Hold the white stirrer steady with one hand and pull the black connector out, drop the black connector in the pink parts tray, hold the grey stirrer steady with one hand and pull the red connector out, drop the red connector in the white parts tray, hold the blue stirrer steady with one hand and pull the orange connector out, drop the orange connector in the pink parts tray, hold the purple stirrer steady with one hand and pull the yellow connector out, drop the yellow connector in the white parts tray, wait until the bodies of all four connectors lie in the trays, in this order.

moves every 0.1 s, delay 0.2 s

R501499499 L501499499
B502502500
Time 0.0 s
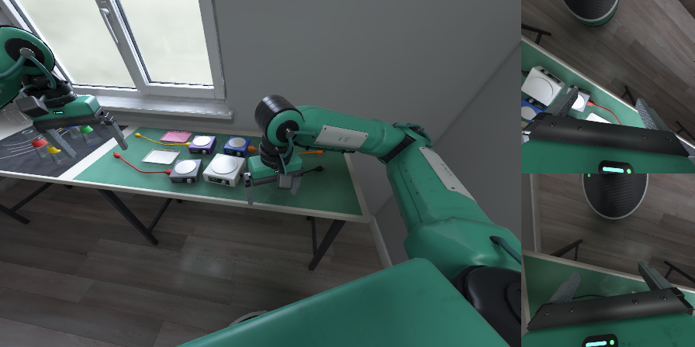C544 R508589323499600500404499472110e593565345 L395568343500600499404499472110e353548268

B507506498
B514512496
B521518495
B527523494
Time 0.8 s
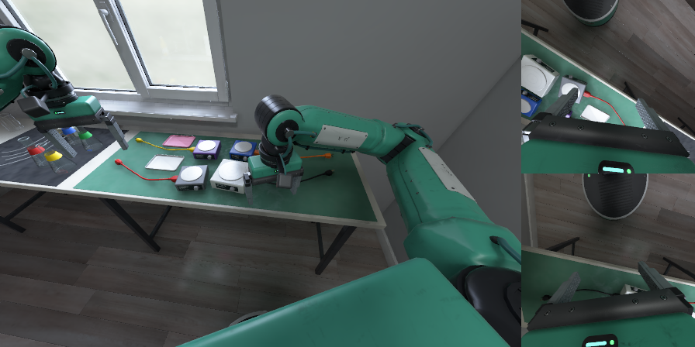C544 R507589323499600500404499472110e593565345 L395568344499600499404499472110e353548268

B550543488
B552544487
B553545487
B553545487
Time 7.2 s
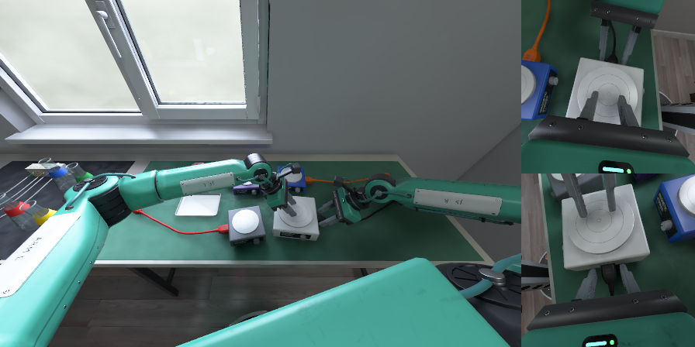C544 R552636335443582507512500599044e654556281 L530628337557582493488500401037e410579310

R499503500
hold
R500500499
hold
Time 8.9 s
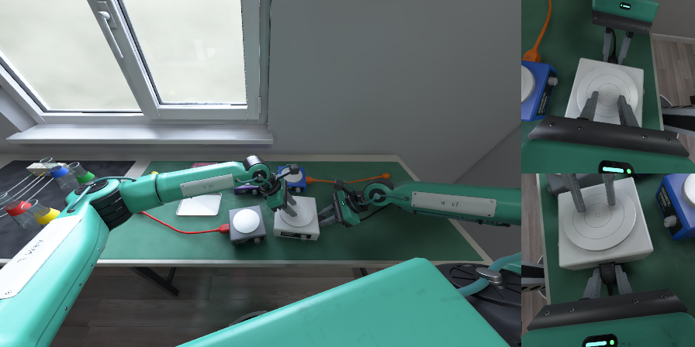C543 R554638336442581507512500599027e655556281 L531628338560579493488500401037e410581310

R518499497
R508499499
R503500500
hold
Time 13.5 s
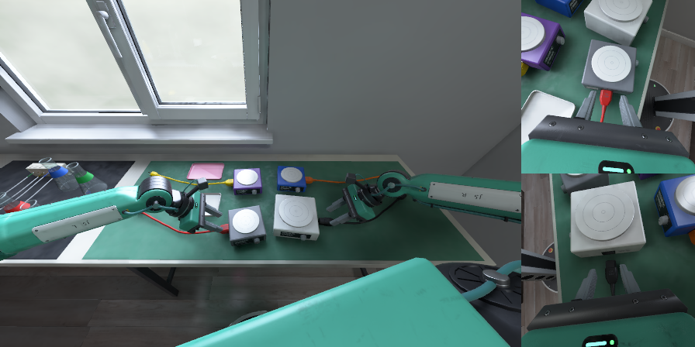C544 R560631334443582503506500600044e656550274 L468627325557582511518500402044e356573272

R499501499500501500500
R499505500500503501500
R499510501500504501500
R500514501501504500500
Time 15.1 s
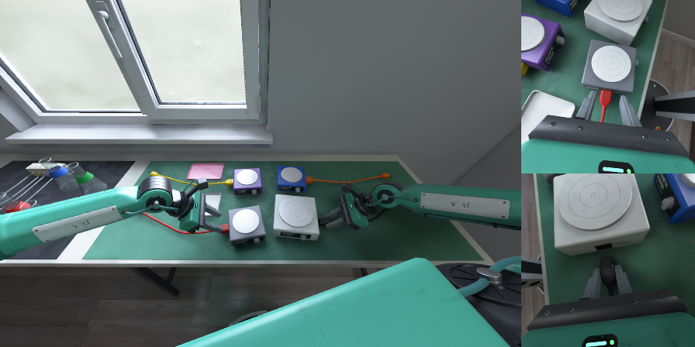C544 R560641335443582507513500599027e655553277 L468627325557582511518500402044e356573272

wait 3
R500494499
R500486499
R499476499
R499465499
R498456500
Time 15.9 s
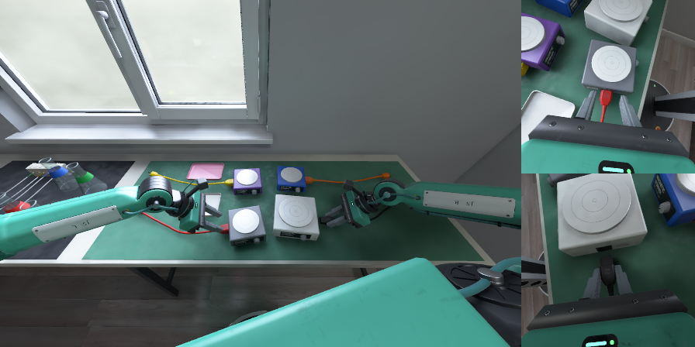C544 R560635335443582507513500599027e656551275 L468627325557582511518500402044e356573272

R496451502
R490449508
R482449516 L499499499
R474451523
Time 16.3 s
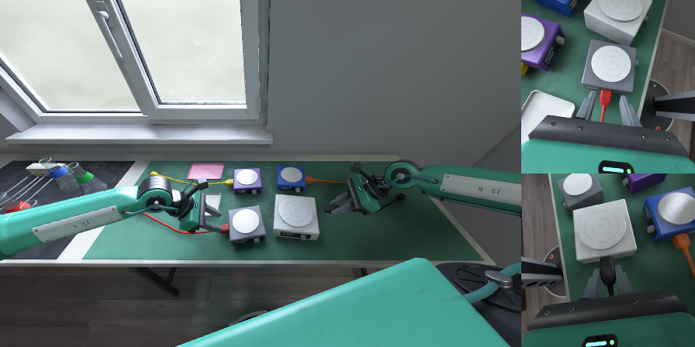C543 R559615337443582507513500599027e656547271 L468627325557582511518500402044e356573272

R467451529
R463450533
R462449533e471529565
R462449533e465519565
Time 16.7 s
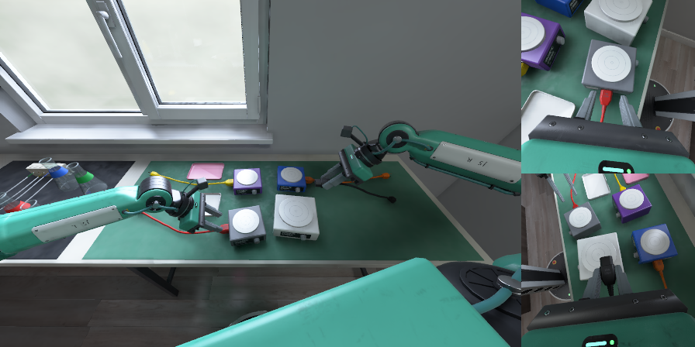C544 R546593349443582507512501599027e651559289 L468627325557582511518500402044e356573272

R462449533e460510563
R462450532501499500500
R462449532
R462453533
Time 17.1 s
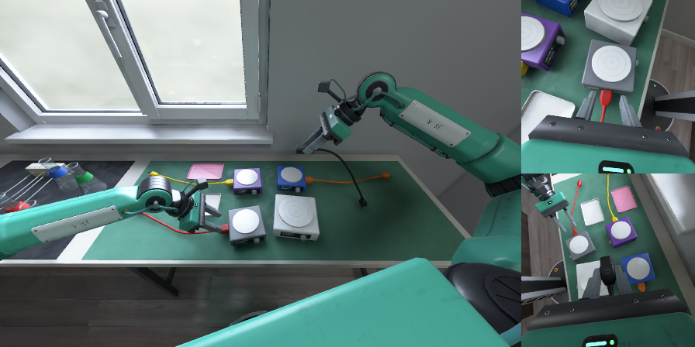C544 R530571363442581506512501599027e635564316 L468627325557582511518500402044e356572272

R462458533
R463468532
R463480532
R464490532501500500500
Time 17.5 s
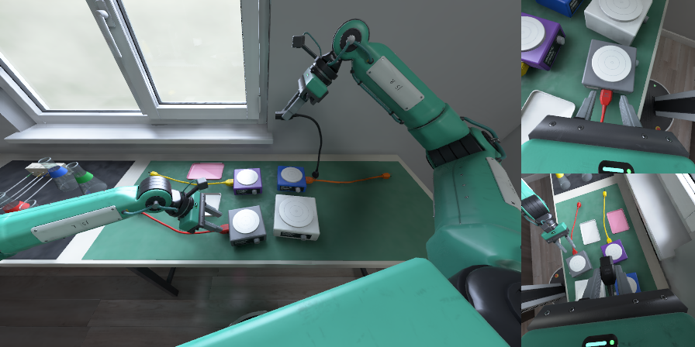C544 R514553378442582506511501599027e614559335 L468627325557582511518500402044e356572271

R464496533
R464502533501500500500
R464508532
R469518528
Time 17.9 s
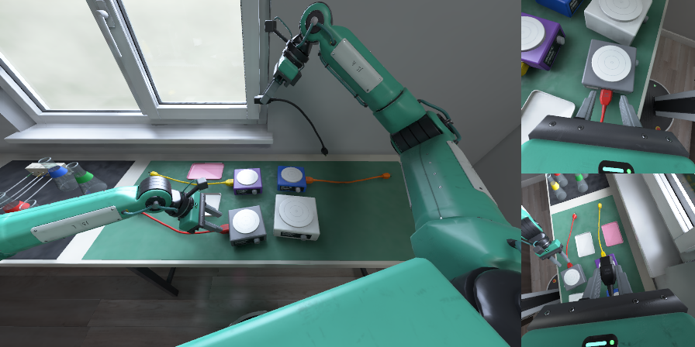C544 R498551392443582505510501599027e595556344 L468627325557582511518500402044e356572271

R475529522502500500500
R480540516
R482547509
R478550504
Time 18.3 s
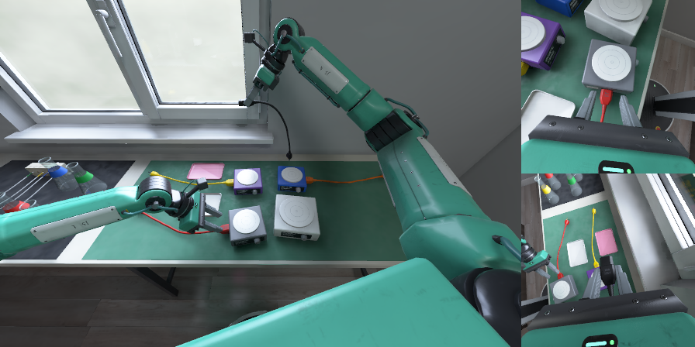C544 R486562402443582506510500600027e584559348 L468627324557582511518500402044e357572271

R470551502
R463550503
R459550503
R458549503
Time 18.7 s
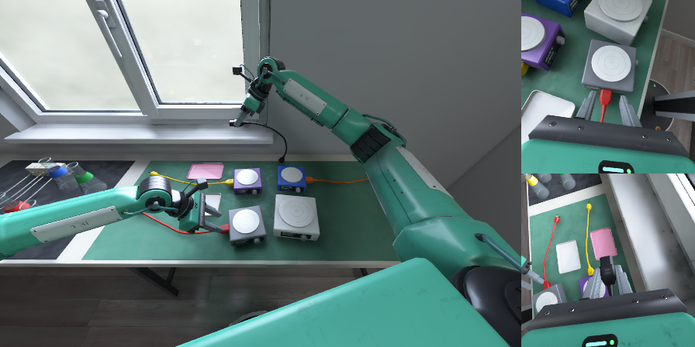C544 R473584404443582506510500599027e576569349 L468627324557582511518500402044e356572271

R459549503
R460549503
R461549503
R467549503
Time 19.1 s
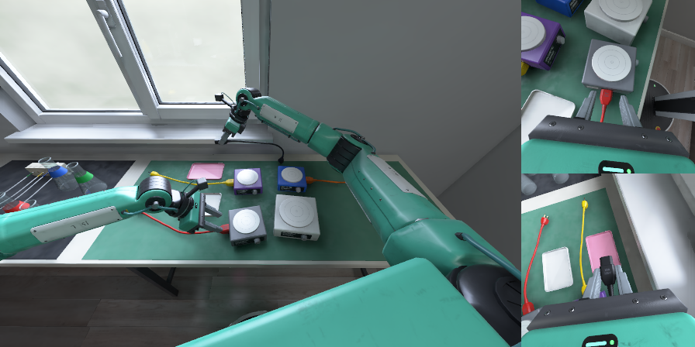C544 R454606406443582505510500599027e561578349 L468627324557582511518500402044e357572271

R476549501
R486546500501500500500
R495541500
R500533500
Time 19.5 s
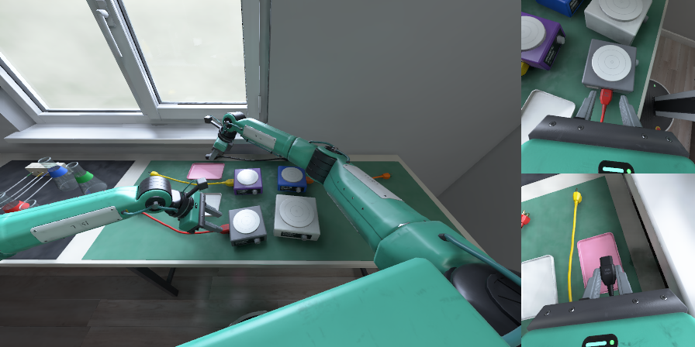C544 R443627407443582506510500599027e548586346 L468627324557581511518500402044e357572271

R501521499
R501510498
R502503499
hold
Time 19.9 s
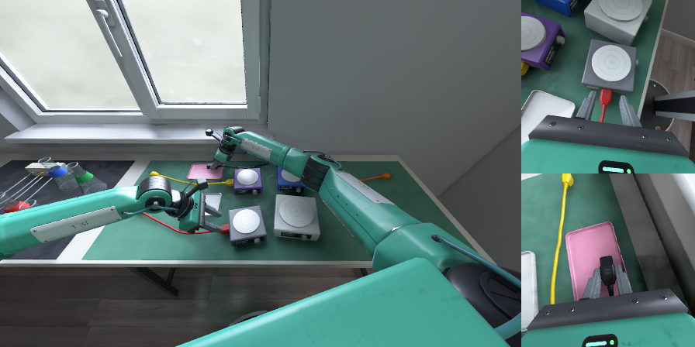C544 R442638407443582506510500599027e546590344 L468627324557581511518500402044e357572271

hold
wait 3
R503498499
hold
hold
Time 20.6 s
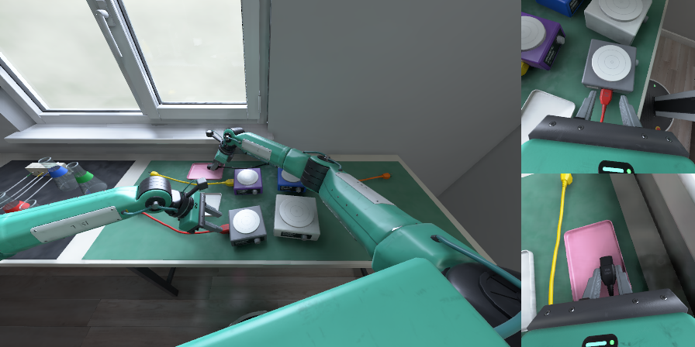C544 R442638408443582506510500599027e547590344 L468627324557581511518500402044e357572271

hold
R501499499500500500514
R501499499500500500510
hold
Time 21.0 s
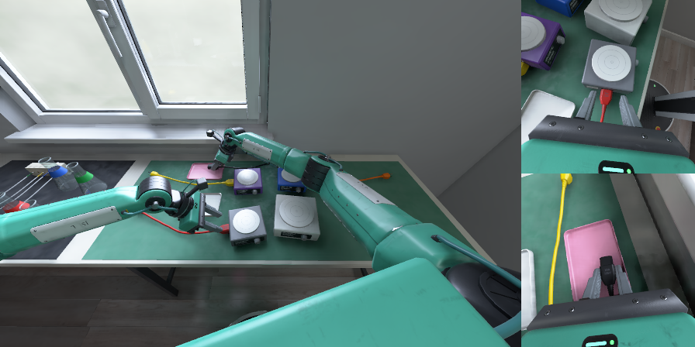C544 R443638408443582506510500599027e547590344 L468627324557581511518500402044e357572271

hold
R501496499
R501492499
R501484499 L501498499
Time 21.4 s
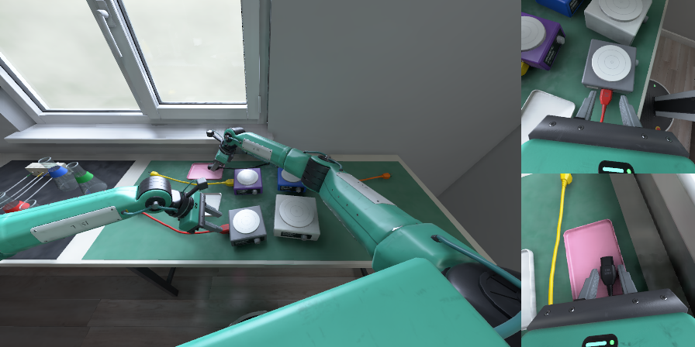C544 R443638408443582506510500599037e547590345 L468627324557581511518500402044e357572271

R501473498 L501497499
R504466494500499500500 L501497499
R510467485500498500500 L501497499
R517474473500497500500 L501497499
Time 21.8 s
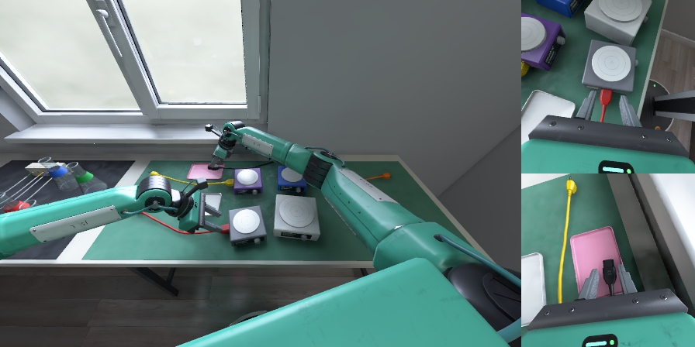C544 R443628407443582506510500600037e550586346 L468626324557581511518500402044e357572271

R525484460500496500500 L501497499
R531493450499495500500
R535497445499494500500
R535499444499494500500
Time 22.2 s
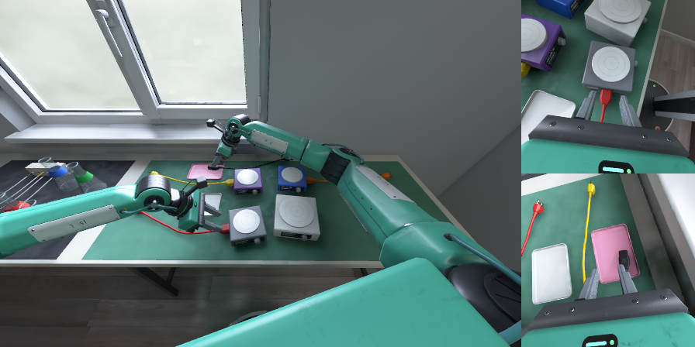C544 R453620391443582503505499600037e567586346 L468625324557581511518500402044e357572271

R535500443499493500500
R535501443499493500500
R535500443499494500500
R535500442499494500500 L501501499
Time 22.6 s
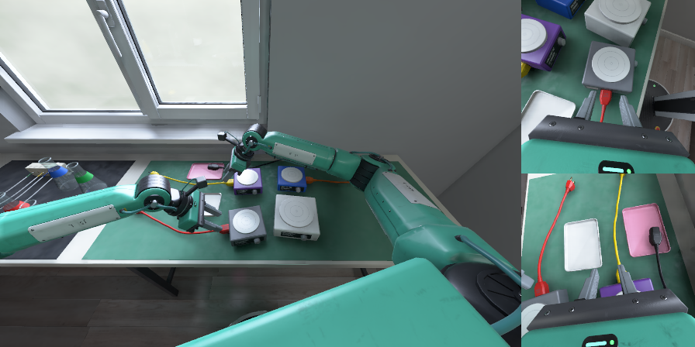C544 R468620368443582498496499600037e588589341 L468626324557581511518500402044e356572271

R535499443499493500500 L501502499
R534500445499493500500 L500502499
R531500449499494500500 L500501499
R525500458499495500500 L500501499
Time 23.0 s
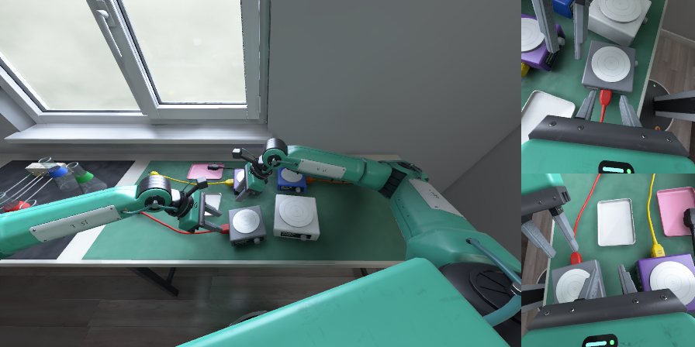C544 R483620344443582493487499599037e605590334 L468626325557582511518500402044e356572272

R517500471499496500500e517494491
R510500483e509496495 L500501500
L500500500
hold
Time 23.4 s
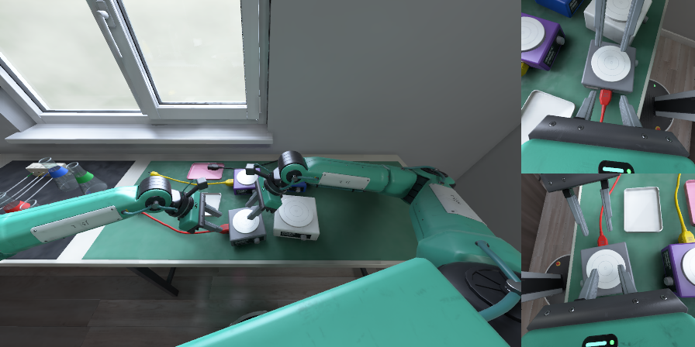C544 R491620331443582490482499598037e614588329 L468627325557582511518500402044e356573272

hold
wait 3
R499499498
L501500499
R499500499
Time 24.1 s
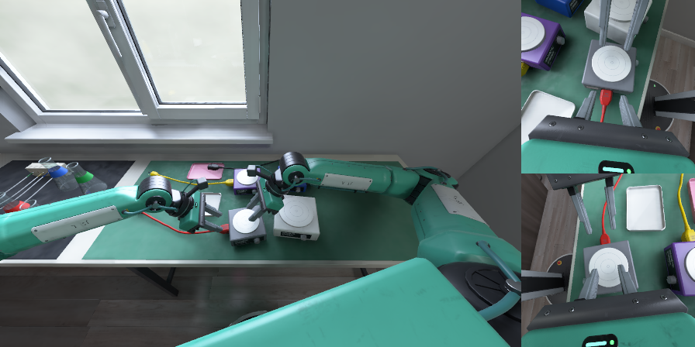C544 R491620331443582489481500598037e614588329 L468627325557582511518500402044e356573272

hold
hold
R498502498 L501503499
R496506497 L503508499
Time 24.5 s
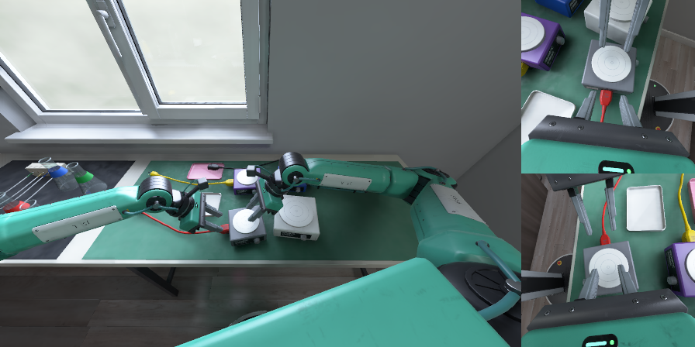C544 R490620331443582489481500598037e614588329 L468627325557582511518500402044e357573272

R495511497 L505517500500500501500
R495514498 L505523501
R496513498 L504522501
R498509499 L503517500
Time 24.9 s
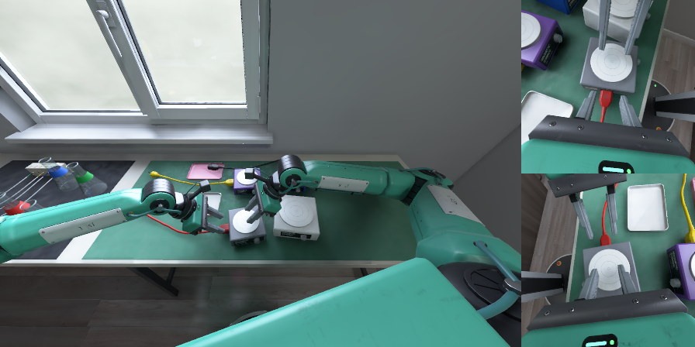C544 R489624330443582489481500598037e612591329 L470633325556582510518500402044e359576274

R500507498 L501511500
R500505498 L500507499
R501505499500500499500 L500504499
R500506499 L500502499
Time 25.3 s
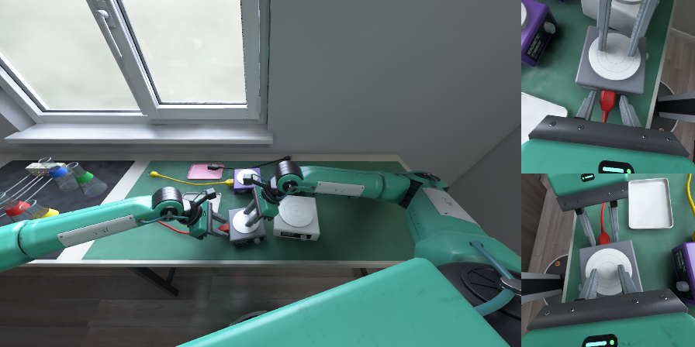C544 R488628330443581490482499598037e612593328 L471640326556582511518500402044e359580274

hold
hold
hold
L500499500
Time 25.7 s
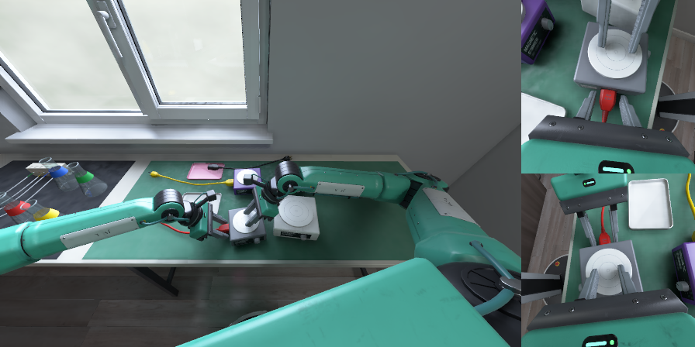C543 R488628330443581490481499598036e612593329 L471641326556582511518500402044e360580274

hold
L500499501
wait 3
R500508499 L500499499499500500460
R500510499 L500499499499500500460
R501513499 L500500500500500500460
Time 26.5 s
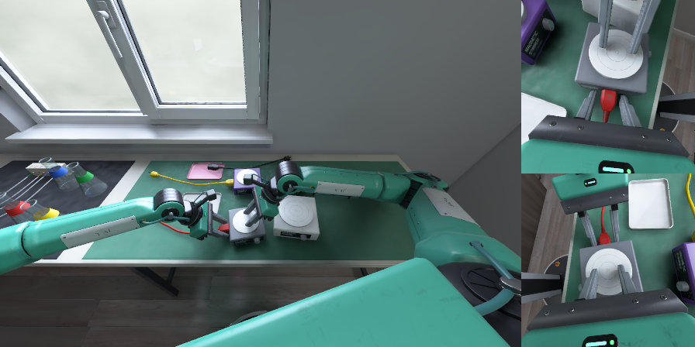C543 R488628330443581490481499598037e612593329 L470641326556582510518500402044e360580274

R501516499
R501517499 L499500500
R501518499 L497500499
R503518499 L493500499
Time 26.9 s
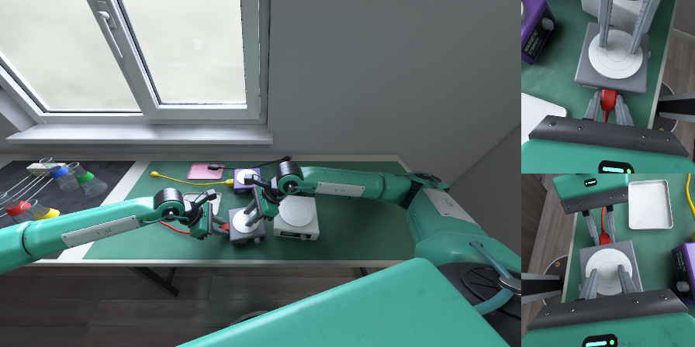C543 R488628331442581490481499598037e612593329 L470641326556582510518500402027e360580275

R504518499 L489500498
L483500497
L479500496
L477499496e489491487
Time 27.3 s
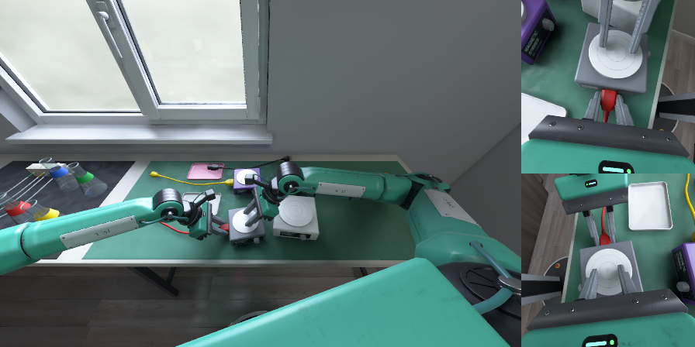C543 R487628331440579489481499598037e612593328 L469641326557581510518500402027e358580273

L483499497
R504518499 L491494502500499501500
L493491508500498500500
L490491520500496500500
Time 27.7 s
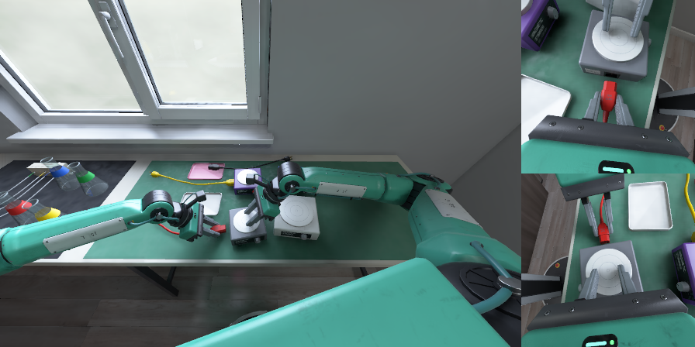C543 R488628331441580490482499598037e613593328 L463641325556582510518500402027e355578269

L486494531500493500500
L483497540500491500500
L480499544500490500500
L483502538500492500500e505498509
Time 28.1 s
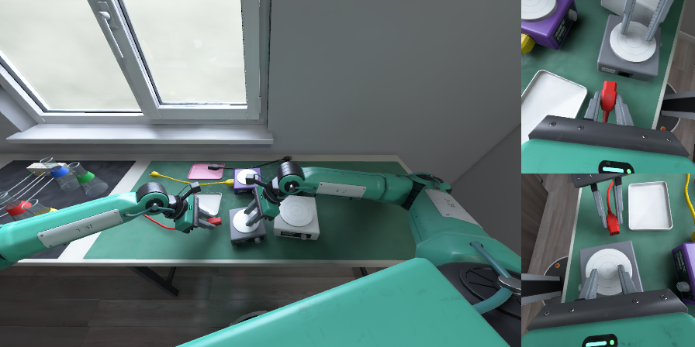C543 R488628331441580490481499598037e613593328 L457637335555582515526500403027e356577270

L487505529501494501500
L493508518501496501500
L497509508
L500507502500499500500
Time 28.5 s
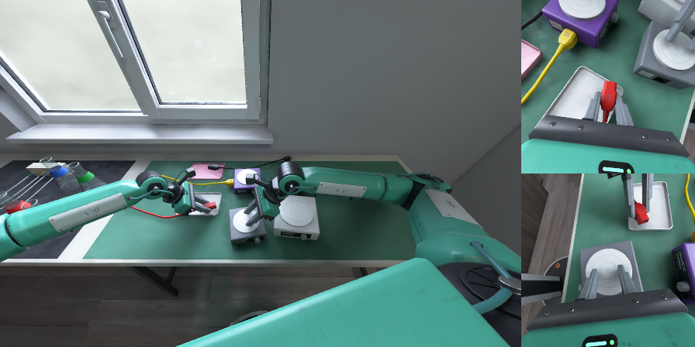C543 R488627331441580489481499598037e613593328 L450639350553582521536500407027e358577273

hold
hold
hold
hold
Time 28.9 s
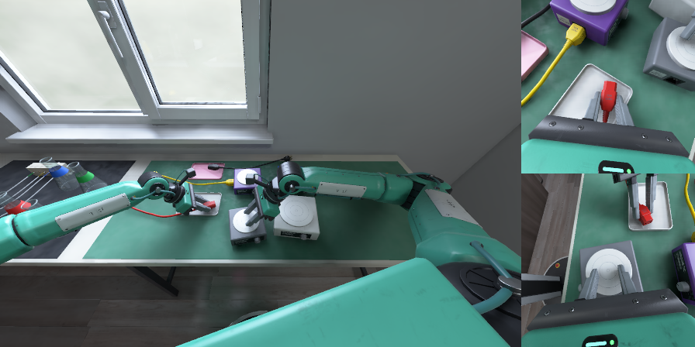C543 R488627331441580489481499598037e613593328 L450641351553582521538500407027e358578273

hold
L502500501
hold
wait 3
R504517499500500496508 L501500500500500500514
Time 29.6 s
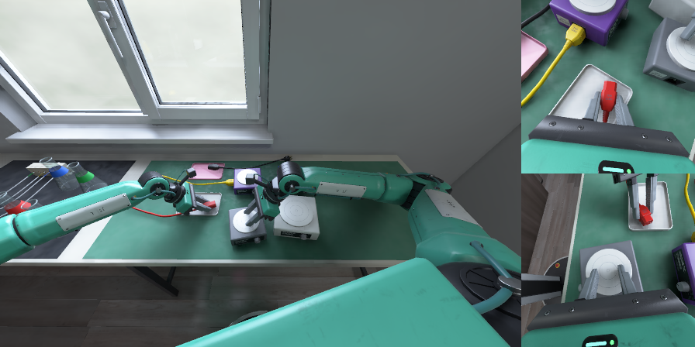C543 R488627331441580489481499598037e613593328 L450641351553582521538500407027e358578273

R504514499 L501500500500500500510
R504508499 L501499500
R504498497 L501495500
R505487499 L502488499
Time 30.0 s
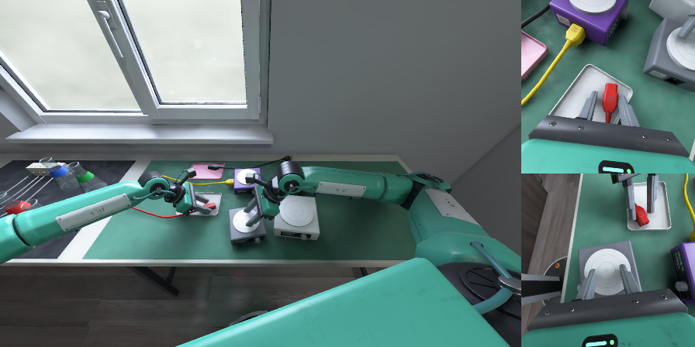C543 R488627331441580489482500598044e613593328 L450641351553582521538500407037e358578272

R509481504500501499500 L502477499
R515484510500502499500 L503469499
R525491520500503499500 L511467503500501500500
R534497528500504500500e527484484 L521470508500502500500
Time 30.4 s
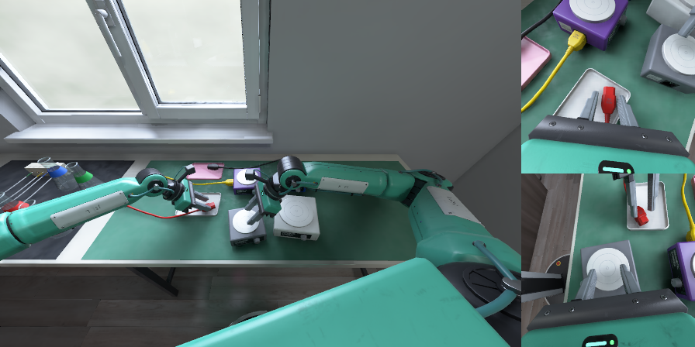C544 R491622332443582490482500598045e615589327 L450634350553582522538500407037e357574272

R541500534500505500500e531483480 L536480516500503500500
R544500536500505500500 L549489521500503500500
R545501536500505500500 L556496524500503500500
R545500536500505500500 L557499525500504500500e546500543
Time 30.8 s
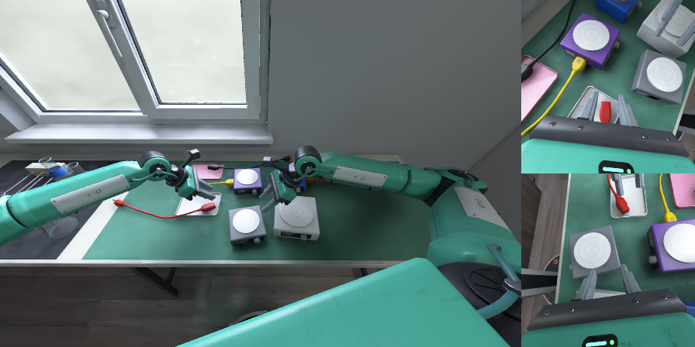C544 R506621345443582493489500599045e628582319 L462624356554582520535500406037e366571284

R544499536501505500500 L557500525500504500500
R543500536501505499500 L557499525500504500500
R543500536500505499500 L558500525501504500500
R543500536500505500500 L557501525501504499500
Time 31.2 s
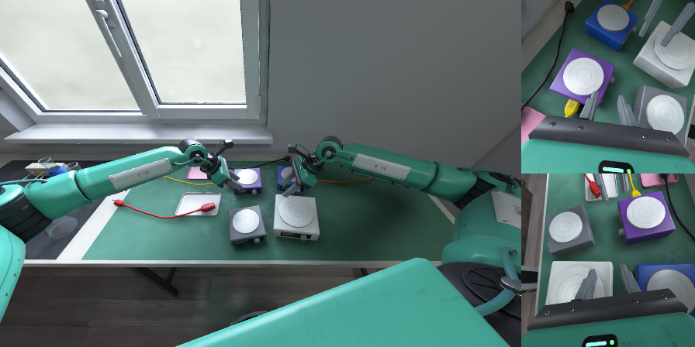C544 R525621361442582498496500600045e637577311 L487623367554582516529499404037e387571301

R543499535500505500500 L557501525501503499500
R541499533500505500500 L557500525501503500500
R533502527501504499500 L553499523501503500500
R524504520501503499500 L546500520500503500500
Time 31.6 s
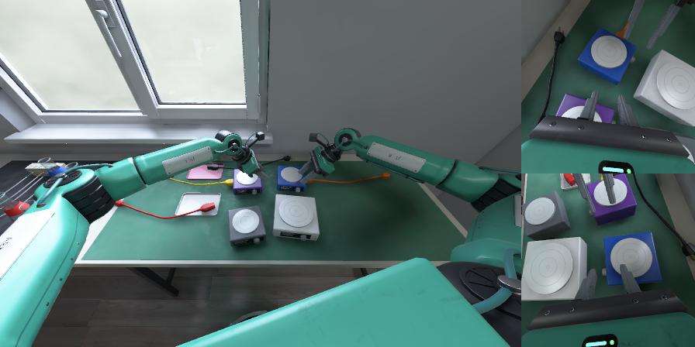C544 R544621377442582501503501600045e640574306 L512623378555582513523499403037e413572312

R513506511 L532500515500502500500
R504507503500501500500 L518500509501501499500
R499505499 L507499503
L501499500501500500500
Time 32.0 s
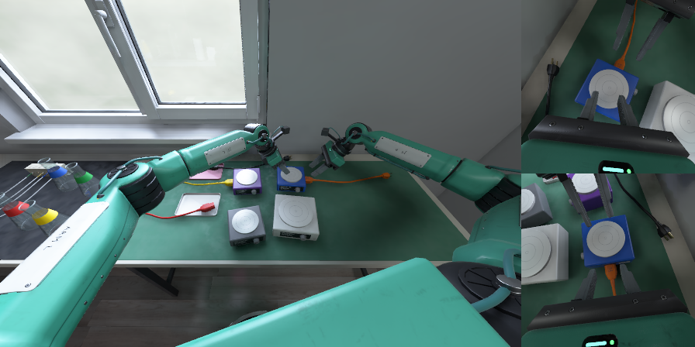C544 R553623384443582504507500600045e639575306 L530624386556583510519499402037e432573315

hold
R500499499
hold
hold
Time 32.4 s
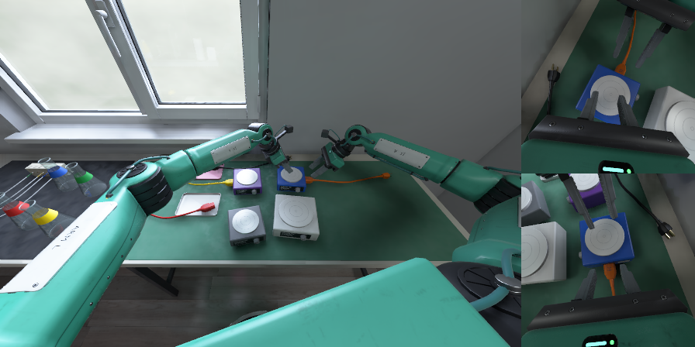C544 R553624384443582504507500600045e640575306 L531624387556582510519500402037e433573315

L498499498
L497498497
R498498499
hold
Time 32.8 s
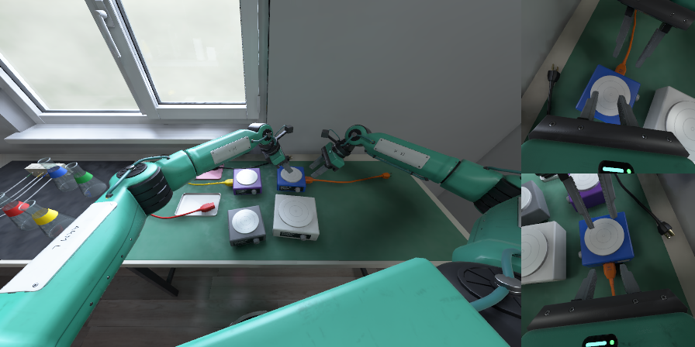C544 R553624384443582504507500600045e640575306 L531624386556582510519500402037e432573315

hold
R500500498 L500500498
R499503498 L501502498
R497508499e497500504 L503504497
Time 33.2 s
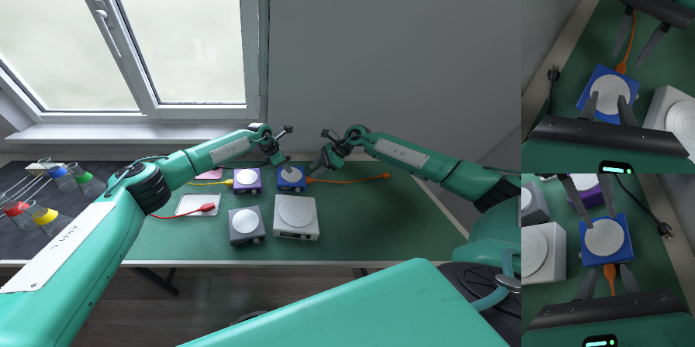C544 R553624384443582504507500600045e640575306 L531624386556582510519500402037e432573315

R495515499e496502505 L505508497500501499500
R494520499501501500500e495508504 L505512497
R495521498 L503511498
R497516499 L502507498
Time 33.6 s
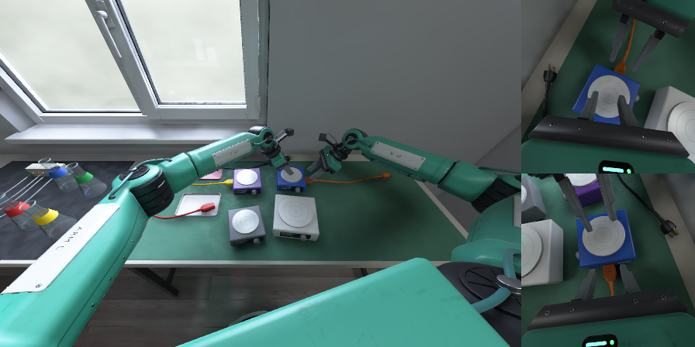C544 R552631385443582505508500600045e639576307 L533628386557582510518499402037e434576315

R498511499 L500506498
R499507499 L499505498
R500504499 L499505499
R500502499
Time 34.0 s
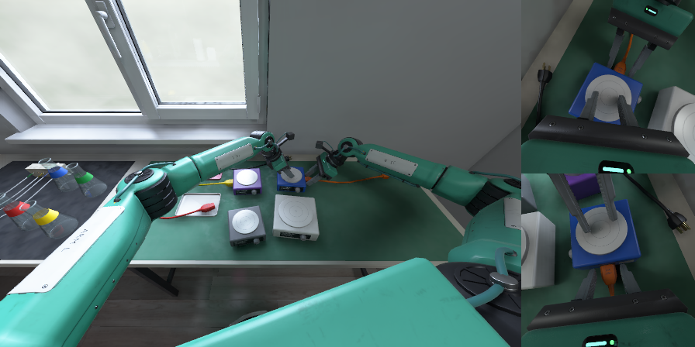C544 R551637385443582505508499600045e638579308 L533630386557582510518500402037e435577315

hold
hold
hold
R499499499500500499460 L499507499
R499499499500500499460 L499510499
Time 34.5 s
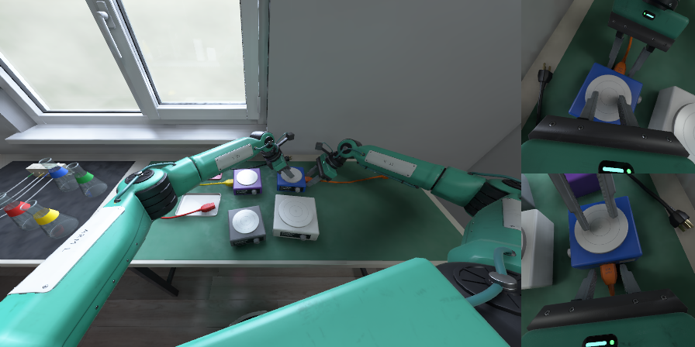C544 R551638385443582505508500600045e638579308 L534630386557581510518500402037e435577315

R500499500500500500464 L499514499
L499518499
R501499499 L498519499
R502499499 L498520499
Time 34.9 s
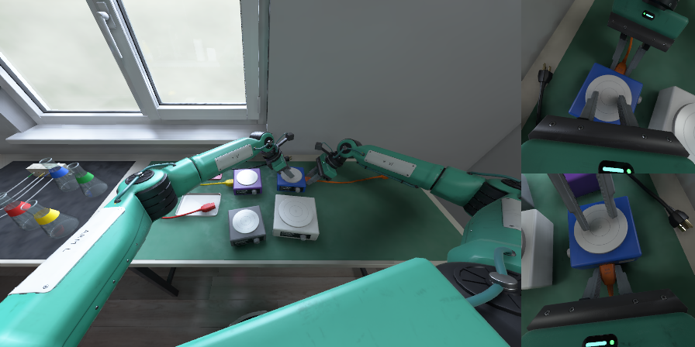C543 R551638386443582506509499600027e638579309 L534630387558581511518500402036e435578315

R506499498 L496520499
R511499498 L495520499
R516499498
R521499497
